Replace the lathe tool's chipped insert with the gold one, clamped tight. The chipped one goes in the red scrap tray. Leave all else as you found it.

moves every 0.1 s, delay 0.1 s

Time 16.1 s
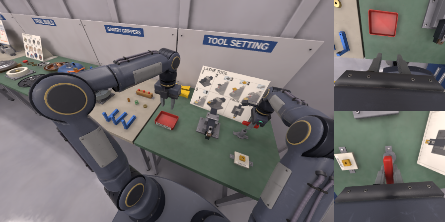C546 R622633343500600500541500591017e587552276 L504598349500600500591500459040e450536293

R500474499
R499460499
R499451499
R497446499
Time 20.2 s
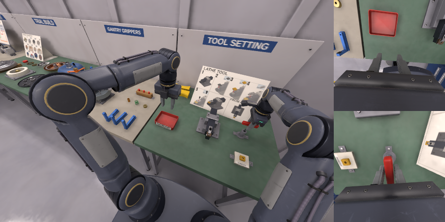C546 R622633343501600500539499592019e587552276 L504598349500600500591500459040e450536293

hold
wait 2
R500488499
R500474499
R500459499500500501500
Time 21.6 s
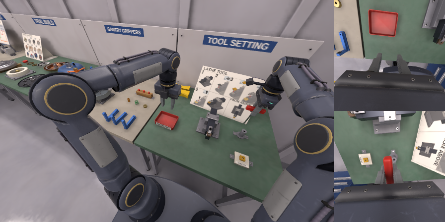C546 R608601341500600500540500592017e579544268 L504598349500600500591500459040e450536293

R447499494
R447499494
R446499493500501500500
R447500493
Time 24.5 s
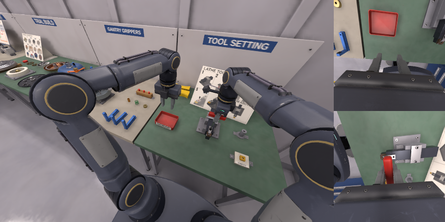C546 R565608337500600500540500591017e565537259 L504598349500600500591500459040e450536293

R500499499499468500500
R500499499500453500500
R500499499500446500500
R500499499500444500500
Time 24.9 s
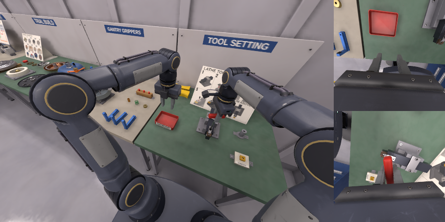C546 R565608337501600500500500600017e568538259 L504598349500600500591500459040e450536293

R500499499500444500500
R500499499500445501500
R500499499500445501500
R500499499500445500500
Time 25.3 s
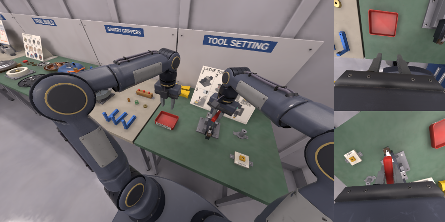C546 R565608337500600500422500562017e573538259 L504598349500600500591500459040e450536293

R500499499500445500500
R500499499500444500500
R500499499500445500500
R500499499500445500500
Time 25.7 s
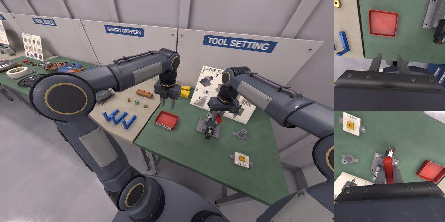C546 R564608337500600500401500488017e577540260 L504598349500600500591500459040e450536293

R500499499500444500500
R500499499500444500500
R500499499500445500500
R500499499500444501500
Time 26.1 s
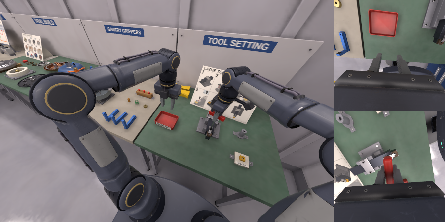C546 R564608337500600500440500420017e581541261 L504598349500600500591500459040e450536293

R500499499501445501500
R500499499501444500500
R500499499501445500500
R500499499500444500500
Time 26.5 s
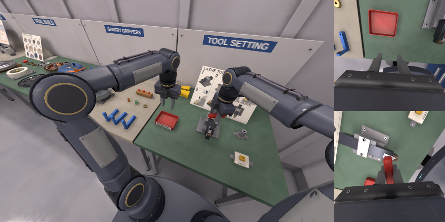C546 R564608337500600500514500401017e586543261 L504598349500600500591500459040e450536293

R500499499500444500500
R500499499501443500500
R500499499501444500500
R500498499500450500500
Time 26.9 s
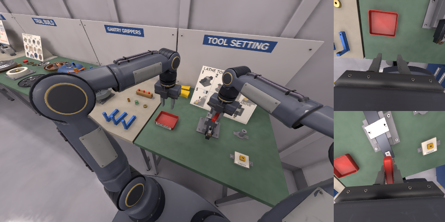C546 R564608337500600500581500441017e590545263 L504598349500600500591500459040e450536293

R500495499500474500500
R500493499500504500500
R500493499501530500500
R500497499500546500500
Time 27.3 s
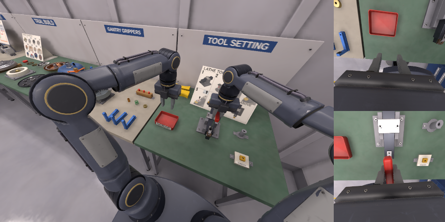C546 R564606337500600499592500461017e591546263 L504598349500600500591500459040e450536293

R499499499500554500500
R499499499500555500500
R500499498500556500500
R500500498500555500500
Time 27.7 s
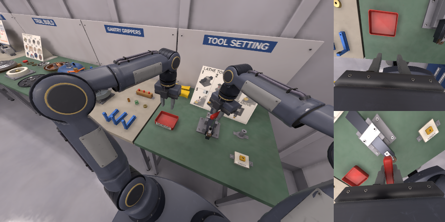C546 R564606337499600500540500408017e587544262 L504598349500600500591500459040e450536293

R500500499500556500500
R500499499500557500500
R500498499500556500500
R500499499500556500500
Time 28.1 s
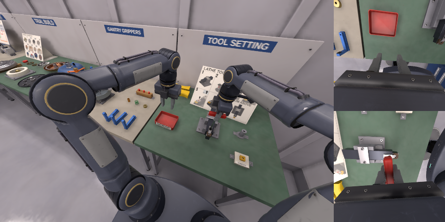C546 R564606337499600500462500408017e584542261 L504598349500600500591500459040e450536293

R500499499500556500500
R500499499500556500500
R500499499500557500500
R500499499500556500500
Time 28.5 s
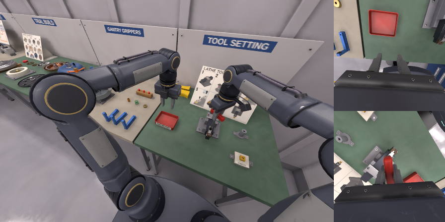C546 R564606337500600501407500464017e580540260 L504598349500600500591500459040e450536293

R500499499500556500500
R500499499500556500500
R500500498500557500500
R500500498500557500500
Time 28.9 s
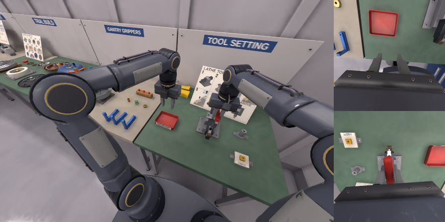C546 R565606337500600500410500543017e575539259 L504598349500600500591500459040e450536293

R500499499500555500500
R500499499500556500500
R500499499500556500500
R500499499500555500500
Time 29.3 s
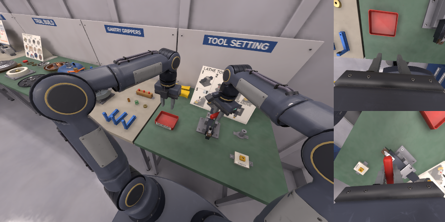C546 R565606337500600500468500595017e571538259 L504598349500600500591500459040e450536293

R500499499500556500500
R500500498500557499500
R500500498500556499500
R500499499500552500500
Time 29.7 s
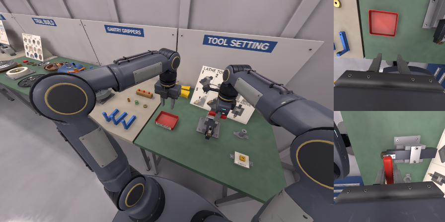C546 R565606337501600499547500588017e566537259 L504598349500600500591500459040e450536293

R500500499501533500500
R500502499
R500504499500502500500
R500504499
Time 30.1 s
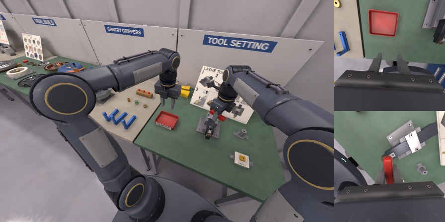C546 R565607337500600500577500564017e562537259 L504598349500600500591500459040e450536293

hold
hold
hold
R500499499500477500500
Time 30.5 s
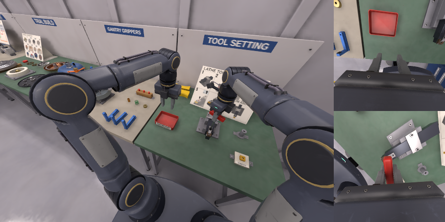C546 R565608337500600499577500564017e562537260 L504598349500600500591500459040e450536293

R500499499500454500500
R500499499500444501500
R501499499500444501500
R500499499501442501500
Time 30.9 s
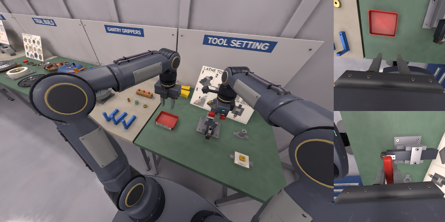C546 R565608337501600499526501596017e566538260 L504598349500600500591500459040e450536293

R500499499501442501500
R500499499500442501500
R500499499500443500500
R500499499501443500500
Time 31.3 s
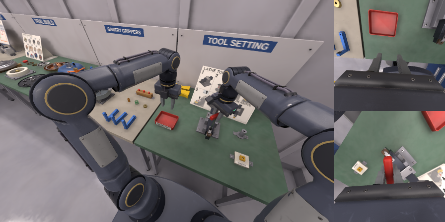C546 R565608337500600500446500584017e571538260 L504598349500600500591500459040e450536293

R500499499501444500500
R500499499500443500500
R500499499500442500500
R500499499500443500500
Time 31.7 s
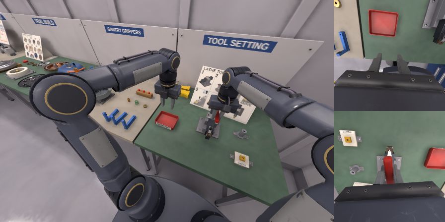C546 R565608337500600500402500518017e576539260 L504598349500600500591500459040e450536293

R500499499500443500500
R500499499500442500500
R500499499500442500500
R500499499500442500500
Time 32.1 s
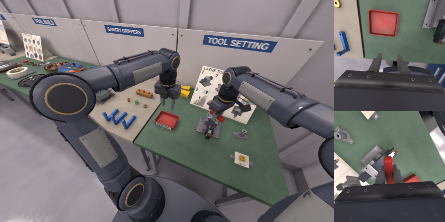C546 R564608337500600500420500440017e580541260 L504598349500600500591500459040e450536293

R500499499500443500500
R500499499501442500500
R500499499501442500500
R500499499500442500500
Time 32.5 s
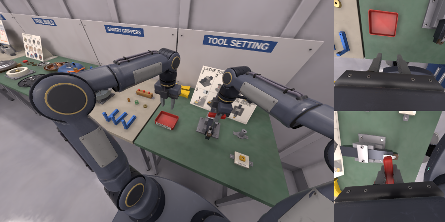C546 R564608337500600500479500402017e585542261 L504598349500600500591500459040e450536293

R500499499500442500500
R500499499500442500500
R500499499501442500500
R500499499500443500500
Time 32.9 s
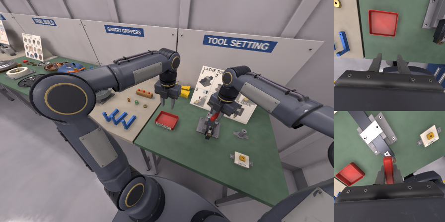C546 R564608337500600500566500425017e589545263 L504598349500600500591500459040e450536293

R500498499500448500500
R500495499500472500500
R500493499501502501500
R500493499501530500500
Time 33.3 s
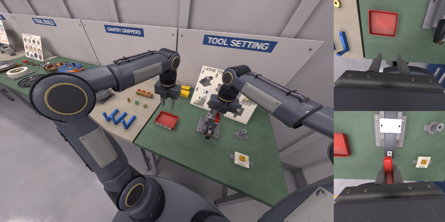C546 R564607337500600499595500470017e592547264 L504598349500600500591500459040e450536293

R500497499500547500500
R500499499500555500500
R500500499500555500500
R500499498500556500500
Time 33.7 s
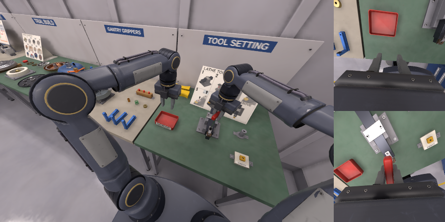C546 R565606337499600500565500424017e589545262 L504598349500600500591500459040e450536293

R499499499500555500500
R500499499500556500500
R500499499500557500500
R500499499500556500500
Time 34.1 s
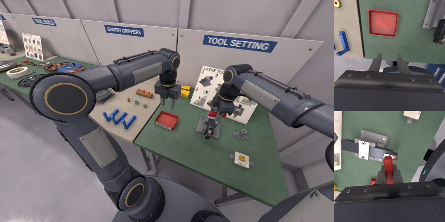C546 R565606337499600500481500402017e585542261 L504598349500600500591500459040e450536293

R500499499500556500500
R500499499500556500500
R500499498500557500500
R500499498500557500500
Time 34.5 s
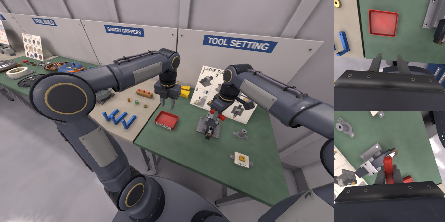C546 R564606337500600501416500446017e581541260 L504598349500600500591500459040e450536293

R500499499500555500500
R500499499500557500500
R500500499500556500500
R500500499500557500500
